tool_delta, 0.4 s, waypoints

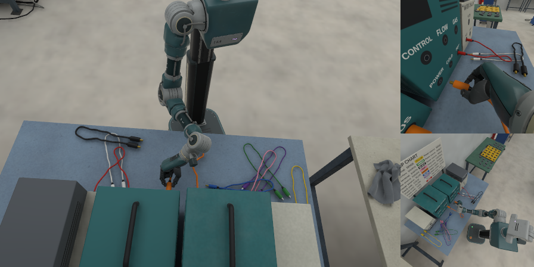R -44 1033 335, -3 83 -56, -100 0 6, 6, tips 16 33 124, 15 62 125, 6 45 63, -10 42 56, -22 42 51. Base. Camera 1108, 7 87 49, 100 -8 0

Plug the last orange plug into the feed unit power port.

R515499523500500500494t503532485i507467484m500500500r500499500l500500500 B500500500
